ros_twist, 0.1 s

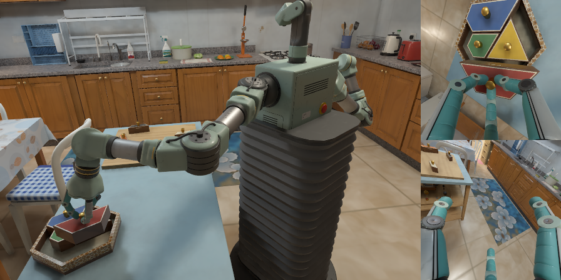R 286 -416 294, 86 31 -40, 30 -95 -9, 142, tips 0 -82 147, 71 41 147, -71 41 147. L 125 805 139, 18 25 -95, 48 -87 -13, 13, tips 0 16 146, 13 -6 145, -12 -6 145. Base. Camera -600 888 665, 72 -55 -43, -62 -78 -4

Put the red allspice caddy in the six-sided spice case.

right_twist: {linear: {x: 0.000, y: 0.003, z: 0.001}, angular: {x: 0.00, y: 0.00, z: 0.00}}
right_gripper: {position: 0.142}
right_thumb: {thumb_x: 0.000, thumb_y: 0.000, thumb_z: 0.000}
right_index: {index_x: 0.000, index_y: 0.000, index_z: 0.000}
right_middle: {middle_x: 0.000, middle_y: 0.000, middle_z: 0.000}
left_twist: {linear: {x: 0.002, y: 0.002, z: -0.037}, angular: {x: 0.02, y: -0.01, z: 0.03}}
left_gripper: {position: 0.001}
left_thumb: {thumb_x: 0.000, thumb_y: 0.000, thumb_z: 0.000}
left_index: {index_x: 0.000, index_y: 0.000, index_z: 0.000}
left_middle: {middle_x: 0.000, middle_y: 0.000, middle_z: 0.000}
cmd_vel: {linear: {x: 0.000, y: 0.000}, angular: {z: 0.00}}
